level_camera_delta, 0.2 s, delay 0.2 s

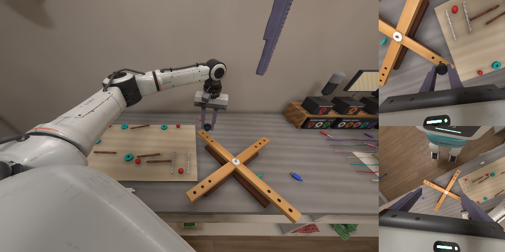R 170 53 165, 0 100 0, -81 0 58, 128. L 87 392 460, 0 100 1, -97 0 24, 34. Base. Head 36 40. Camera 527, 0 64 76, 100 0 0

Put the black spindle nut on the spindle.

R500500500 L537491448499467500466 B500500500
